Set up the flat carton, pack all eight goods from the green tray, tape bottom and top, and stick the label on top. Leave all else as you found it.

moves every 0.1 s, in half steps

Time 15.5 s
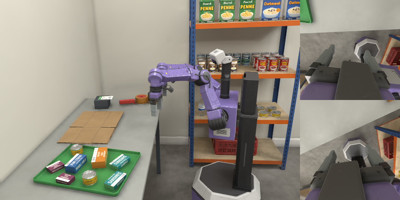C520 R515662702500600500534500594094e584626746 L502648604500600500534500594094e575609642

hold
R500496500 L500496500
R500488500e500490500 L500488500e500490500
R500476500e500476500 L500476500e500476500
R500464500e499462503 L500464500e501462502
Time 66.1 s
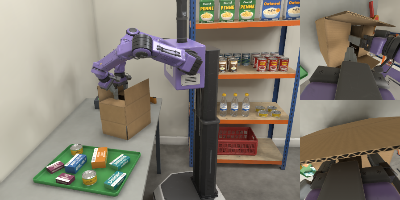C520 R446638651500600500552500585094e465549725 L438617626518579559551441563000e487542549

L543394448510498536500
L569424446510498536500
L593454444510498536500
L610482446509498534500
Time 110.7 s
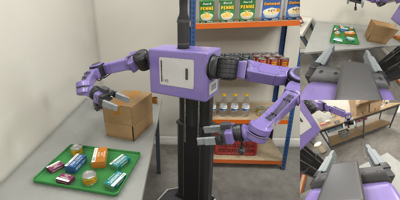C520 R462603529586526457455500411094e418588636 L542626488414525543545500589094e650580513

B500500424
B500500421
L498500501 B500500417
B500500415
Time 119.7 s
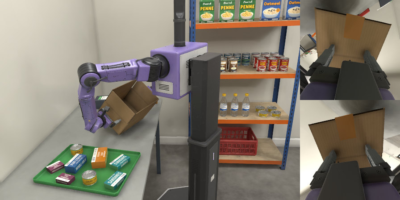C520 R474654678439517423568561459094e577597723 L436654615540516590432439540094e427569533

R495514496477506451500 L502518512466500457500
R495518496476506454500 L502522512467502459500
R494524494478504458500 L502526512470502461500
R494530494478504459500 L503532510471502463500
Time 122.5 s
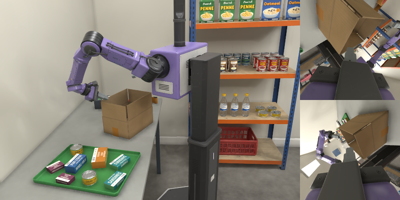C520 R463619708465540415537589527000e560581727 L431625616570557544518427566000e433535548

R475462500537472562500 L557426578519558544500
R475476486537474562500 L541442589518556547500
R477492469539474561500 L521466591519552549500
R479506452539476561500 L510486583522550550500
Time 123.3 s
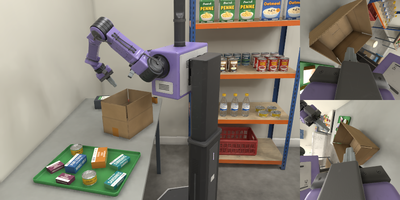C520 R457617693461553425462565566000e562583727 L440616640550583525583446513000e442523563

R525528376553458535500 L501532524540550542500
R532528368555458532500 L501534520542548541500
R539528364557456526500e477488499 L503534519541548539500
R541528360560456523500e457484496 L503534519541550539500
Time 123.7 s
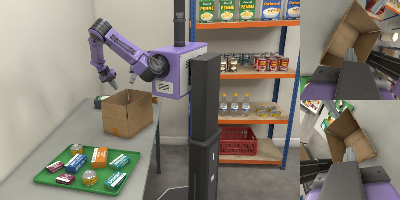C520 R462622671466569436435532569000e562581727 L440621644538587533592469476000e440525561

R543528359560456520500e440480493 L503534519541550539500
R540532366556458520500e422480485 L503538519540548538500
R531560396540470515500e435502485 L499562523528534528500
R522586427e456526485 L492588532
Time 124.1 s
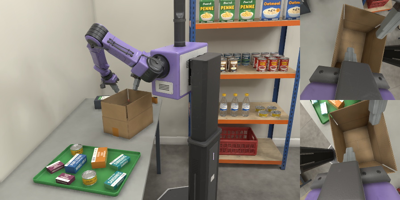C520 R468627650471583452418505557000e550579726 L441627647530585542586495449000e435530559

R525588444e475542486 L480588547
R534564444 L467568565
R547534434 L454536572
R554516435 L449518566
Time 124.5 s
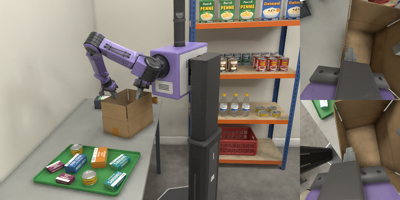C520 R474641638471585455416500554000e546584724 L436641657529585544583500445000e431540569

R551508446e493510495 L451506549
R535504468e498510496 L466504529
R496494500e497500499 L503492501
R459484526e493490499 L540482477
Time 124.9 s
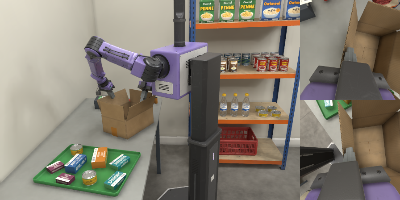C520 R479642631471585456416499555000e545586723 L431642663530585543583499445000e430545574

R453482532 L545480469
L531488477
hold
R496498502
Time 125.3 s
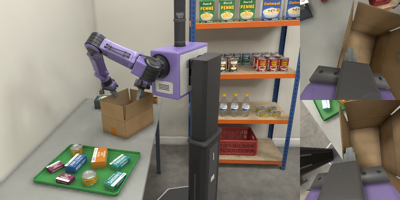C520 R474640635471585455416500554000e544584723 L436640659529585544584500445000e431540571

hold
hold
R500500500
R502484504 L499476494500498500500
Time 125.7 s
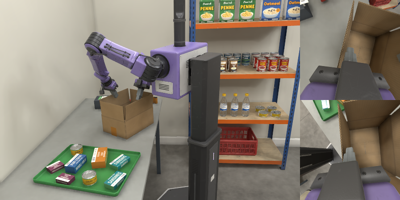C520 R473639635471585455416500554000e544584723 L436640659529585544584500445000e431540571

R503452510 L495436482496496502500
R511430528499504503500e533466516 L488416447487490505500
R520430551497506504500 L481432399473484510500
R528446574494510506500 L472464357465478514500
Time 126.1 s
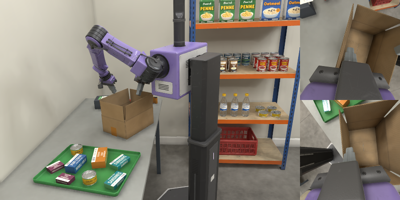C520 R474630639470584455417500556000e549579725 L434629652525588540586499450000e436529565

R533462593492512506500 L468486336459472517500
R535476604490514507540e635492517 L464500329457472518540
R537484612490514507540e643498506 L466508328458470515540
R538488614492514506540e638496495 L469518326460472514540
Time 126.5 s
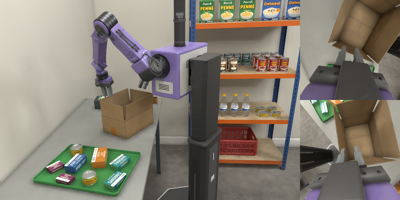C520 R480625656462580454422499562040e571577728 L428628624510597522593498465040e449516558

R539488613492514506540e629494484 L476528327464474512540
R538488611493514508540 L482540329467476511540
R538490611492514506514 L487552335472476508514
R538490614492514506500 L493564341478478505500
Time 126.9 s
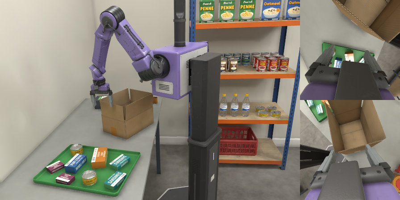C520 R488623675455576453427499568094e593575725 L425634596502600505598499479094e456511556

R536490615490514507500 L498576347482480505500
R536490615491514509500 L503584351486482503500
R537490612491514509500 L506590354489482501500
R537488609492514506500 L507590360491484500500
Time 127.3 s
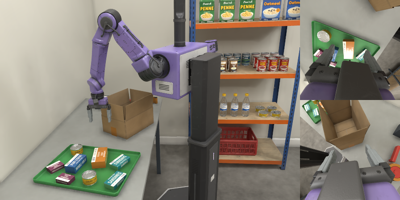C520 R494621695447571453433499574094e606573718 L424647571500600497600500491094e451514556

R536488607492514506500 L509588366494484501500
R529490589494512506500 L507574390494488501500
R519496558 L506548426
R510498527 L503524462496496500500
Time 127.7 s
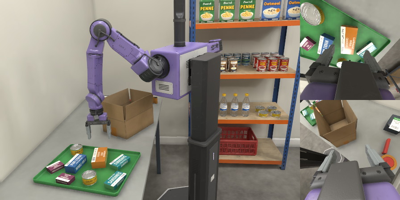C520 R500619711441567455439500579094e612572714 L425660551500600494600500499094e442523554

hold
hold
hold
hold
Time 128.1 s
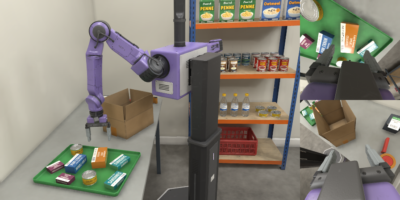C520 R500619712441567455439500579094e613572714 L425661550500600493600500499094e441524554

L497526499500496500500
L493550499500492500500
L491572500500488500500
L489576501500488500500
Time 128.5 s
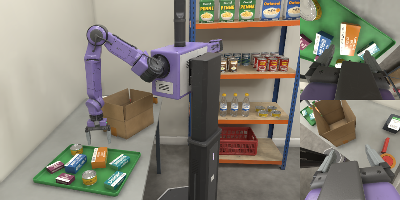C520 R500619712441567455439500579094e613572714 L425668550501600493600500503094e436530557

L494578501
R500500500 L497576499
L500568500
L500554500501500502500
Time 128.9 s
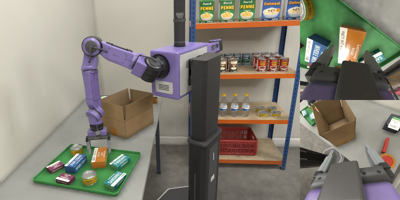C520 R500619712441567455439500579094e612572714 L424679550501600493600499507094e429542560

L500538500
L500526500
hold
hold
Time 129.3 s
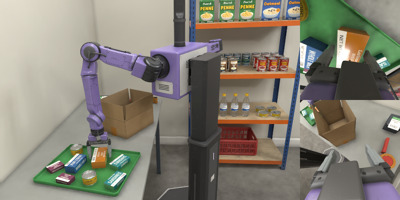C520 R500619712441567455439500579094e612572714 L424686550501600493600500507094e427548562

hold
L500500500500500500472
hold
hold
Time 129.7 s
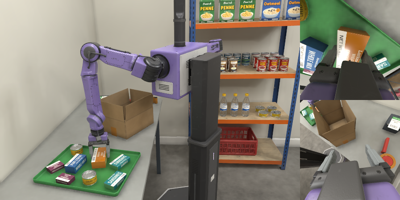C520 R500619712441567455439500579094e612572714 L424687550500600493600500507069e427548562

hold
L500498500
L500488500500500500497
L500474500500500500497
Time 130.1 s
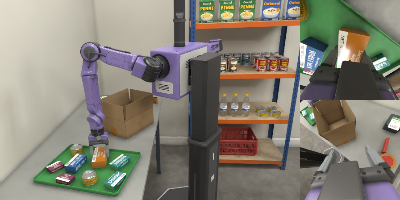C520 R500619712441567455439500579094e612572714 L424686550500600493600500507068e427548562

L500452500
L502438499
L502448499
L502470499
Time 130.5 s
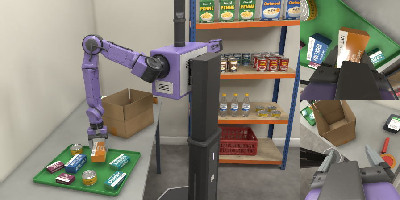C520 R500619712441567455439500579094e612572714 L424677550500600493600500507068e430539560

hold
hold
hold
hold
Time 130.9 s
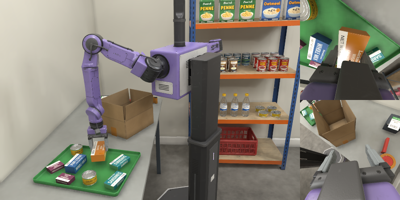C520 R500619712441567455439500579094e612572714 L424676550500600493600500507068e431538559

hold
L501500502
hold
hold
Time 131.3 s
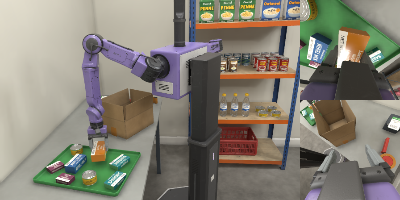C520 R500619712441567455439500579094e612572714 L424677550500600493600500507068e431538559

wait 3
L500498500
hold
hold
L507456530496500500500
L514412561494500501500e555418543
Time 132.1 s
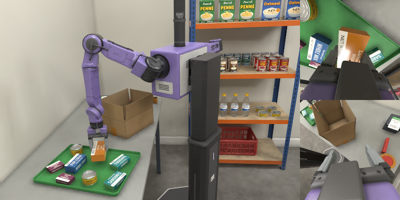C520 R500619712441567455439500579094e612572714 L424676551501600493600500507068e431537560

L521376586490500503500e586386547
L525368591489498501500e600386526
L524366589488498502500e608396511
L522368588489498501500e612406497
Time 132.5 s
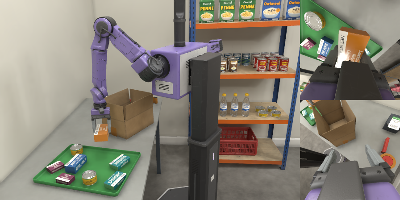C520 R500619712441567455439500579094e612572714 L427657564499599488600502507068e447518567

L522368588489500501500
L523370590491500500500
L524368592491498500500
L525372591490498498500e574464461
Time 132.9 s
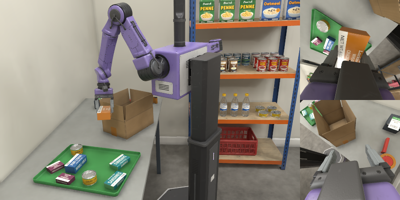C520 R500619712441567455439500579094e612572714 L431632581498598481600504508068e466505565

L524388580490498498500e502498402
L517404566493500499500e456522378
L508416554494500501500e447528399
L505410561495498503500e473516458
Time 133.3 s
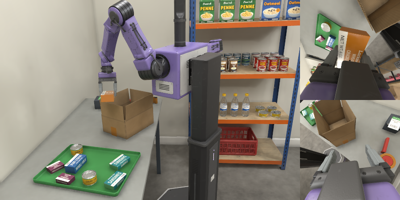C520 R500619712441567455439500579094e612572714 L435614593498597476600504508068e465506549

L515398580494494501500e504498512
L527394606495486503500e522486554
L534406624496476502500
L536450632502462504500
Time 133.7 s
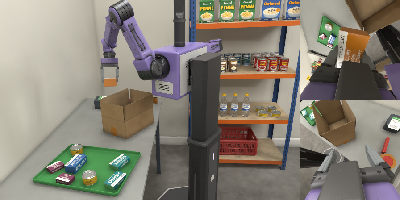C520 R500619712441567455439500579094e612572714 L438597608498596472599507515068e467505555

L533504632509448504500
L531560622516438505500
L527596610521432505500
L525620598523430506500
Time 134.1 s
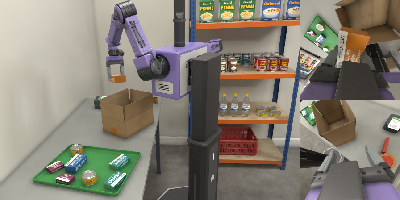C520 R500619712441567455439500579094e612572714 L444602629503598479588507547068e469506574

L522632588523430506500
L516642573521440505500
L512648557518454504500
L505656536513470502500
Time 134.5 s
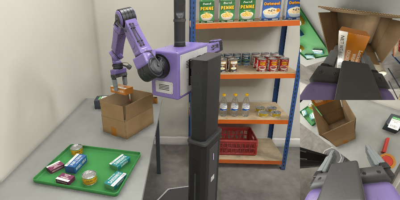C520 R500619712441567455439500579094e612572714 L447626643506599492565502576068e467513591

L503660519
L500662504
L500662500
L499662498
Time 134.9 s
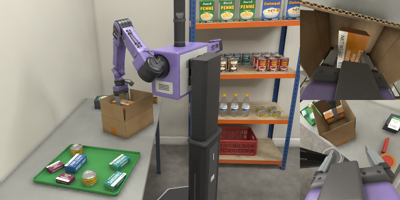C520 R500619712441567455439500579094e612572714 L448653645506600495560500580068e461528605

L499662498
L500642500
L501612497
L499576498e484564517
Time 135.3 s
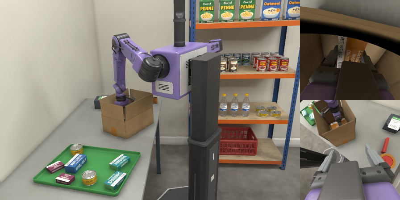C520 R500619712441567455439500579094e612572714 L448678645506600495560500580068e457547614

L499550498e486544507
L500530500e487528500
L500518500501500502510e490516498
L500510500
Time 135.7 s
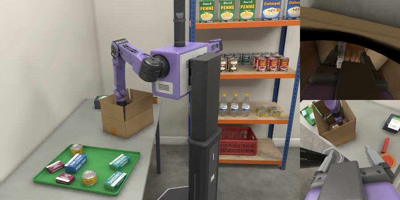C520 R500619712441567455439500579094e612572714 L448685645506600495560500580077e455553615

hold
hold
hold
L499448498
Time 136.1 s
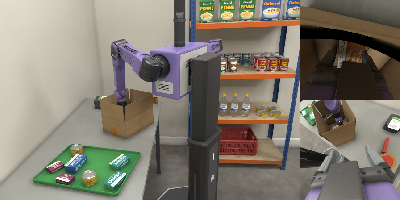C520 R500619712441567455439500579094e612572714 L448685645505600496560500580078e455554615

L499394498
L498348501
L502340499
L502338499
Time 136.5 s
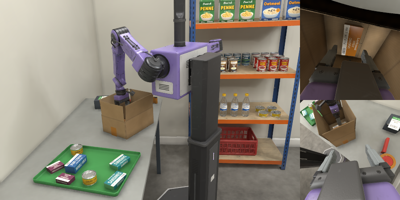C520 R500619712441567455439500579094e612572714 L448665645505600496560500580078e457537609

L499340498
L493340495499496498500
L479348486498488501500
L446376463497470504500
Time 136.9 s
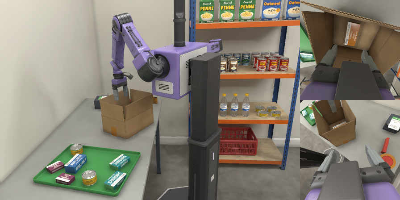C520 R500619712441567455439500579094e612572714 L446638645505600496558500581078e463519596

L412412440495452507500
L389450418496438509500e499474451
L383474411495430512512e494484463
L391492401498428513500e496490471
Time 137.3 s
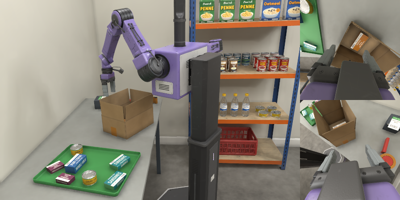C520 R500619712441567455439500579094e612572714 L428626631501600495525505597090e464513586

L405502397499428514500e499492480
L420512391501428515500
L428520386501428515500
L431536383499428516500
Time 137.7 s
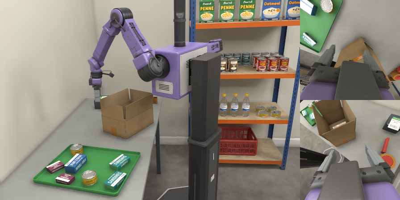C520 R500619712441567455439500579094e612572714 L414628613495600495482504598090e463512583

L430552381498430517500
L432572380496432518500
L431584383495434516500
L434596388493438517500
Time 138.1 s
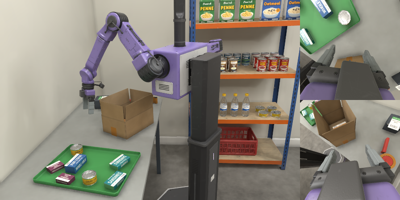C520 R500619712441567455439500579094e612572714 L402640593489599489444503583090e457517585

L435604394492442515500
L439606399490448515500
L444600407491452514500
L460572433494466510500
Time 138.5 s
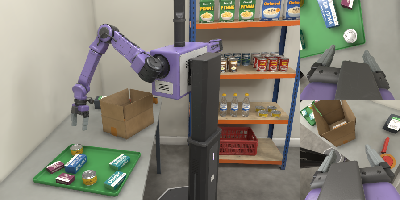C520 R500619712441567455439500579094e612572714 L391658576486597480421501562090e445531590

L478542462497480506500
L493516486
hold
hold
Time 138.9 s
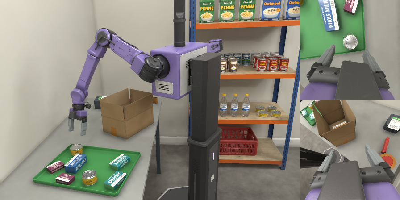C520 R500619712441567455439500579094e612572714 L390661573485597479418500557090e441536590

hold
hold
hold
hold
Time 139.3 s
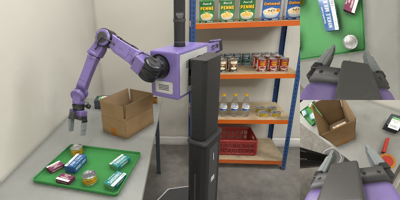C520 R500619712441567455439500579094e612572714 L390661573485597479418500557090e441536590

L493522495
L487546489
L482568483
L480574483
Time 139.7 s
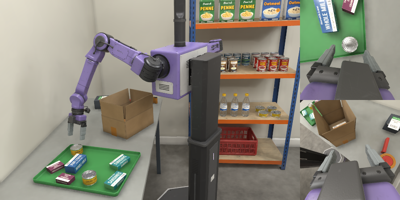C520 R500619712441567455439500579094e612572714 L388669571486597479418500557090e438542590

L486576487
L494576494
L501568497
L501556502
